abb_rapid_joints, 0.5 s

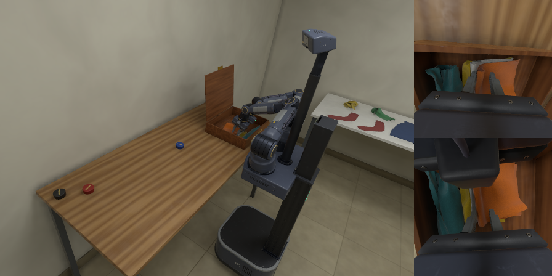R joints 79 64 79 126 -90 59 -46, 389 -256 66, 25 26 -93, 97 1 26, 29. L joints -92 89 -63 93 -114 -50 100, 389 -162 64, 26 -1 -97, 97 0 26, 29. Torso joints 592. Base. Camera -237 1274 1006, 43 -72 -55, -81 -57 11
T_ROB_R: MoveAbsJ [78.9,64.4,78.5,126.4,-90.1,59.5,-46.1], vmax, fine, tool0;
T_ROB_R: g_MoveTo 28.5;
T_ROB_L: MoveAbsJ [-91.5,89.2,-63.4,92.7,-114.0,-49.7,100.2], vmax, fine, tool0;
T_ROB_L: g_MoveTo 29.2;
Set_torso [592.0];
Set_base [0.0,0.0,0.0];

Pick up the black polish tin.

T_ROB_R: MoveAbsJ [80.9,60.6,85.0,128.0,-83.2,62.2,-46.8], vmax, fine, tool0;
T_ROB_R: g_MoveTo 28.0;
T_ROB_L: MoveAbsJ [-93.4,84.6,-64.7,93.8,-118.7,-52.4,102.5], vmax, fine, tool0;
Set_torso [591.1];
